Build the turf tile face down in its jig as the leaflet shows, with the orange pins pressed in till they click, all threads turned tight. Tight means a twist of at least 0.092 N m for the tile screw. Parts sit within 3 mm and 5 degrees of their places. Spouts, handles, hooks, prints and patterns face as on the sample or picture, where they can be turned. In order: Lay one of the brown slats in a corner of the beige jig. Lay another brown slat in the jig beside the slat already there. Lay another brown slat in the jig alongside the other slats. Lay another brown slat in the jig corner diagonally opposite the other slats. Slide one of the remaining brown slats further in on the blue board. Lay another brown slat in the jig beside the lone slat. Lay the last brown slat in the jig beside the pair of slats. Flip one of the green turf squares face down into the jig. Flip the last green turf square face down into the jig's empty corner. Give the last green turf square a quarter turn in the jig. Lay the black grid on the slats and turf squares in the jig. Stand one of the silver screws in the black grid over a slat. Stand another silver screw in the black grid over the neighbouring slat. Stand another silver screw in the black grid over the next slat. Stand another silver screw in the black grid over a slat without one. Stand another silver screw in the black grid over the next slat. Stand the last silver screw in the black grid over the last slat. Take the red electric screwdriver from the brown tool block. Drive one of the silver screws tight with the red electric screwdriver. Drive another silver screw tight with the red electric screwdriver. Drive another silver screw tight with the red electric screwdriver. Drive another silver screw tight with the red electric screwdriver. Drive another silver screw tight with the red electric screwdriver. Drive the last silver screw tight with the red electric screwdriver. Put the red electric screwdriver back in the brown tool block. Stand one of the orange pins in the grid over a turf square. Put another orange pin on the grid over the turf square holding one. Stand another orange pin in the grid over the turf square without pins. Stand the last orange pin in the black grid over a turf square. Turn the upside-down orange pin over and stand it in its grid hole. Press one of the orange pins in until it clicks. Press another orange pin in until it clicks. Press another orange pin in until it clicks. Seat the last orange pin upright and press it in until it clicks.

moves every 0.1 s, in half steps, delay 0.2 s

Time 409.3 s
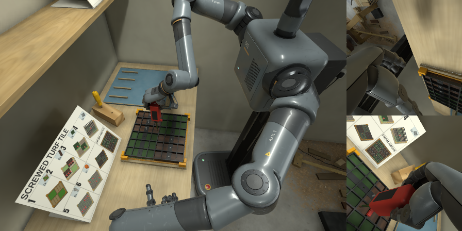C551 R478653388505596527401503510035t521520624i526572625m506570625r486543557e511560453 L489673298498524597423438514094t517508623i529399625m506397625r487460567e548602280

R450506527499520502500
R476514514502510501500
R494510503
R500502500499500502500
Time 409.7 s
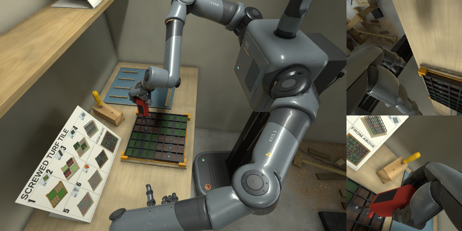C551 R463654395510596525405503530035t518520623i526572625m506571625r486543557e510563453 L489673298498524597423438514094t517508623i529399625m506397625r487460567e548602280

R503498499499500502500
hold
R501498498
R504500493
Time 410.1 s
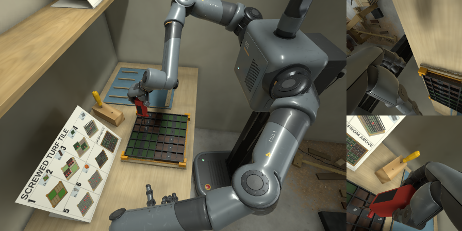C551 R462655396510596525405502531035t518520623i526572625m506571625r486543557e510564453 L490673298498524597423438514094t517508623i529399625m506397625r487460567e548602280

R507502488503500499500
R506504490
R503504495
R500506500
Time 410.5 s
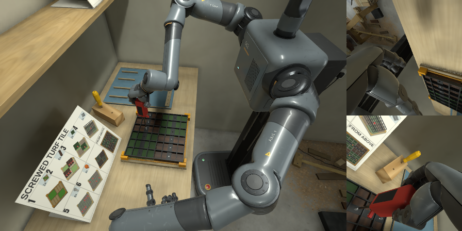C551 R462656395510596526405502531035t518520623i526572625m506571625r486543557e510565451 L489673298498524597423438514094t517508623i529399625m506397625r487460567e548602280

R501506503
R501506503
R501506503
R502508501
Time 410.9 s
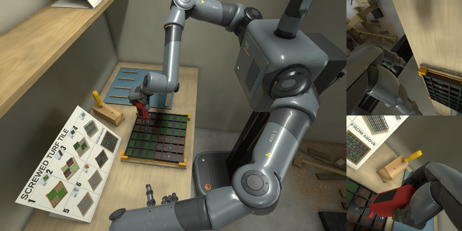C551 R463657394510596526405502531035t518520623i526572625m506571625r486543557e509566450 L489673298498524597423438514094t517508623i529399625m506397625r487460567e548602280

R502512501
hold
R501512503
hold
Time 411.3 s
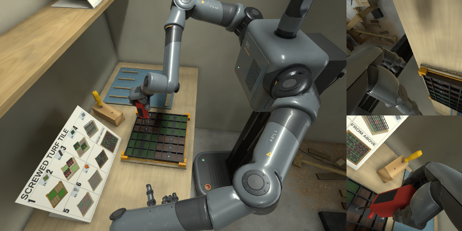C551 R463658394510596526405501531035t516520623i526572625m506572625r486543557e509567450 L490672298498524597423438514094t517508623i529399625m506397625r487460567e548602280

Rt507549478m500474488
R503512502
hold
R502512501
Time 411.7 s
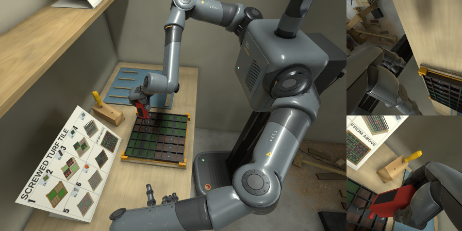C551 R462658394510596526405501531035t516520623i526571625m506572625r486543557e509567450 L490672298498524597423438514094t517508623i529399625m506397625r487460567e548602280

R501512503
hold
R502512504
hold
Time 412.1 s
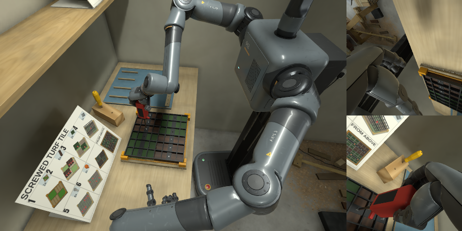C551 R462658394510596526405501531035t515520623i526571625m506572624r486543557e509567450 L490672298498524597423438514094t517508623i529399625m506397625r487460567e548602280

hold
R502512501
hold
R502512504
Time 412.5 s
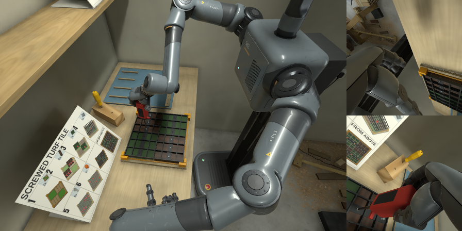C551 R462659394510596526405501531035t515520623i526571625m506572624r486543557e509567450 L490672298498524597423438514094t517508623i529399625m506397625r487460567e548602280

R502512504
hold
R502512501
hold
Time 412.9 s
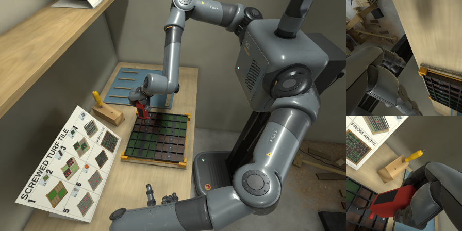C551 R462659394510596526405501531035t515520623i526571625m506572624r486543557e509567450 L490672298498524597423438514094t517508623i529399625m506397625r487460567e548602280

hold
R502512504
R502512504
Rt509549478
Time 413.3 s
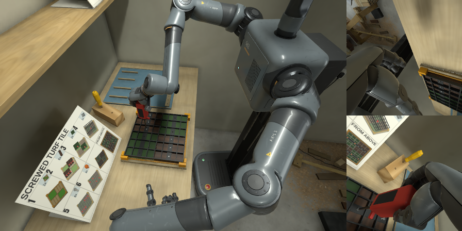C551 R462659394510596526405501531035t515520623i526571625m506572624r486543557e509567450 L490672298498524597423438514094t517508623i529399625m506397625r487460567e548602280

R502512501
R502512501
hold
R501512503
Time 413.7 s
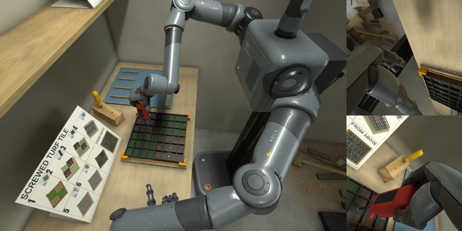C551 R462659394510596526405501531035t516520623i526571625m506572624r486543557e509567450 L490672298498524597423438514094t517508623i529399625m506397625r487460567e548602280

hold
R502512504
R502512504
R501512503
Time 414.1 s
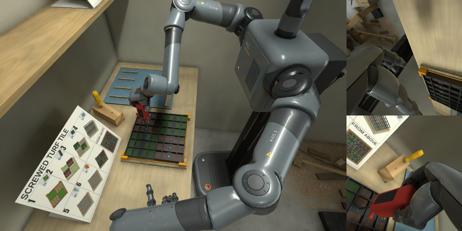C551 R462660394510596526405501531035t516520623i526571625m506571624r486543557e509568450 L490672298498524597423438514094t517508623i529399625m506397625r487460567e548602280

R501512503
hold
R501512503
hold
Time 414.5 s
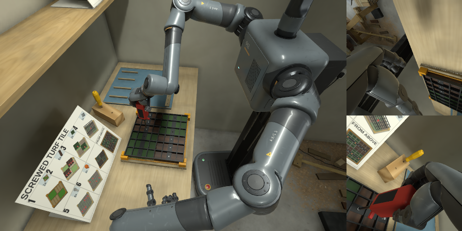C551 R462660394510596526405501531035t516520623i526571625m506571624r486543557e509568450 L490672298498524597423438514094t517508623i529399625m506397625r487460567e548602280

R502512501
hold
R501512503
hold
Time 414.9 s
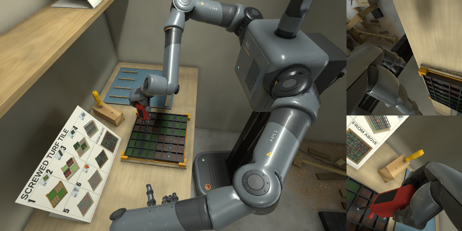C551 R462660394510596526405501531035t516520623i526571625m506571624r486543557e509568450 L490672298498524597423438514094t517508623i529399625m506397625r487460567e548602280

R502512504
hold
R501512503
hold
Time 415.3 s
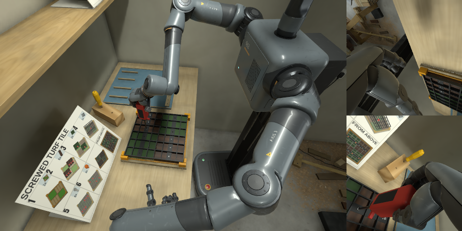C551 R462660394510596526405501531035t517520623i526571625m506571624r486543557e509568450 L490672298498524597423438514094t517508623i529399625m506397625r487460567e548602280

R502512501
hold
R501512503
hold
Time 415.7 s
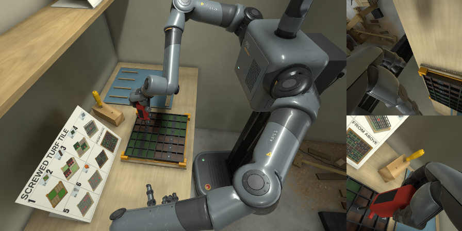C551 R462661394510596526405501531035t517520623i526571625m506571624r486543557e509568450 L490672298498524597423438514094t517508623i529399625m506397625r487460567e548602280

hold
hold
hold
hold
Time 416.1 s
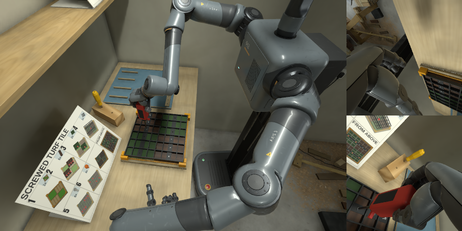C551 R462661394510596526405501531035t516520623i526571625m506571624r486543557e509569450 L490672298498524597423438514094t517508623i529399625m506397625r487460567e548602280

hold
hold
hold
hold
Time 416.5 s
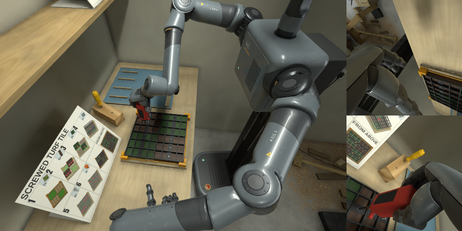C551 R462661394510596526405501531035t516520623i526571625m506572624r486543557e509569450 L490672298498524597423438514094t517508623i529399625m506397625r487460567e548602280

Rt511550477i499477492
hold
R502508504t515550477i499478493
hold
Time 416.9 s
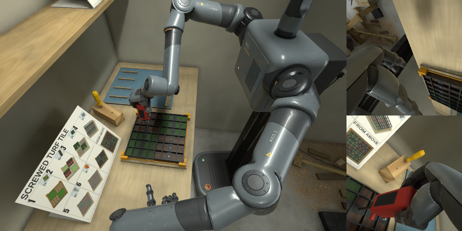C551 R462661394509596526405501530035t512519623i526570624m506572624r486543557e509569450 L490672298498524597423438514094t517508623i529399625m506397625r487460567e548602280

hold
R502510504
Rt517550477
R503510502
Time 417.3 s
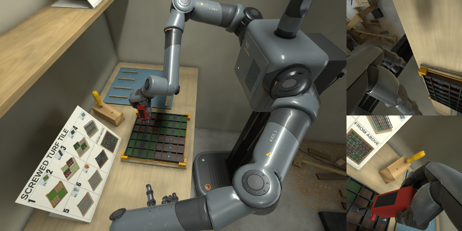C551 R462661394509596526404501529035t511519623i526569624m506572624r486543557e509568450 L490672298498524597423438514094t517508623i529399625m506397625r487460567e548602280

hold
Rt518551476
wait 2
R503506502501496498500
R503500502501486498500e503486506
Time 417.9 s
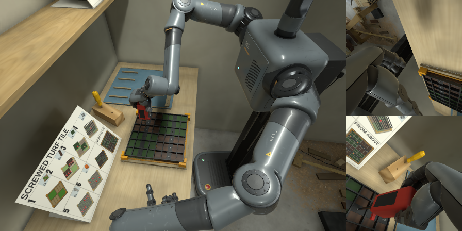C551 R462661394509596526404501529035t512519623i526569624m506572624r486543557e509569450 L490672298498524597423438514094t517508623i529399625m506397625r487460567e548602280

R502500501501478498500
R502498501500472500500
R502498501500468500500
R500498500500468500500
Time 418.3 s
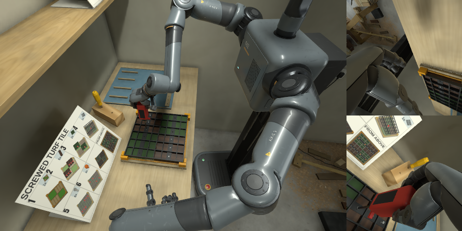C551 R463661394506596528401502514035t518519624i526571624m506571624r486543557e510566452 L490672298498524597423438514094t517508623i529399625m506397625r487460567e548602280

R500498500499474502500
R497496501499478502500t505550476i498474491m500477489
R497492501501482503500t503549477
R498486499501486503500e505486507
